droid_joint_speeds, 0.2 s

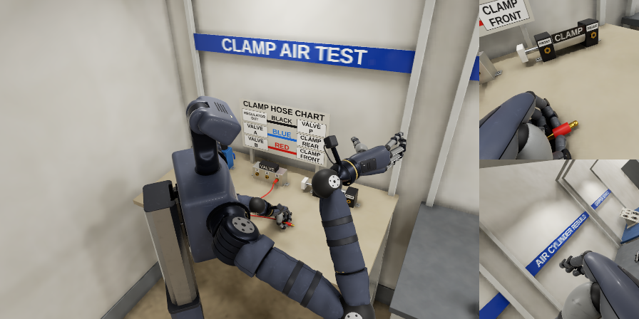R joints 62 45 -18 136 -144 75 -59, 501 -156 648, 59 81 -3, 79 -57 20, 96, tips 15 -12 123, 21 106 124, 4 106 125, -13 107 122, -28 104 102. L joints -21 31 -21 119 -18 -59 93, 399 243 -4, 30 -27 -91, -73 -68 -3, 3, tips 18 -33 106, 19 -58 107, 6 -44 73, -10 -40 65, -21 -39 58. Torso joints 835. Base. Camera -38 -874 1150, 17 82 -54, 96 -26 -8

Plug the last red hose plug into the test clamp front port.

[0.00, 0.00, 0.00, 0.00, 0.00, 0.00, 0.00, 0.00, 0.000, 0.000, 0.000, 0.000, 0.000, 0.000, 0.000, 0.000, 0.000, 0.000, 0.000, 0.000, 0.000, 0.000, 0.000, 0.00, 0.00, 0.00, 0.00, 0.00, 0.00, 0.00, 1.00, 0.000, 0.000, 0.000, 0.000, 0.000, 0.000, 0.000, -0.001, -0.008, 0.000, 0.000, -0.007, 0.001, 0.000, -0.007, 0.000, 0.000, 0.000, 0.00]
